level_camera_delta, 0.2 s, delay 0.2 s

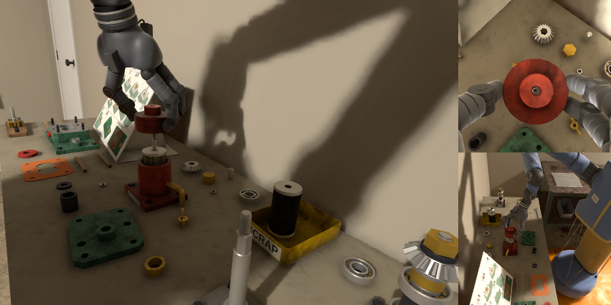R -152 125 542, 14 90 42, 96 -1 -29, 66, tips 0 -45 176, 15 44 178, -15 44 178. Base. Camera 1163, 2 34 94, 100 -7 0

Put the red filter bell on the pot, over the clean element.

R501513500500500500485t500513498i500490499m500490499
